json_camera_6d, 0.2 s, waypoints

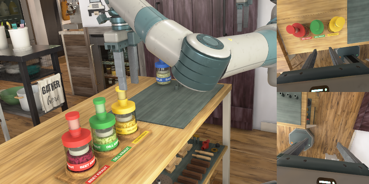R 586 -363 1590, 10 94 34, 53 -34 78, 128. L -29 -29 876, 10 93 34, 53 -34 78, 54. Base. Camera 532, -10 -94 -34
{"right": {"position": [0.586, -0.363, 1.590], "rotation": [-0.843, -0.100, 0.529, 0.529, -0.336, 0.779], "gripper": 0.128}, "left": {"position": [-0.029, -0.029, 0.876], "rotation": [-0.842, -0.108, 0.529, 0.531, -0.339, 0.777], "gripper": 0.054}, "base": [0.000, 0.000, 0.000]}

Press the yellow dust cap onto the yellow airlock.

{"right": {"position": [0.586, -0.363, 1.590], "rotation": [-0.843, -0.099, 0.529, 0.529, -0.336, 0.779], "gripper": 0.128}, "left": {"position": [-0.018, -0.007, 0.851], "rotation": [-0.841, -0.100, 0.531, 0.531, -0.336, 0.778], "gripper": 0.054}, "base": [0.000, 0.000, 0.000]}
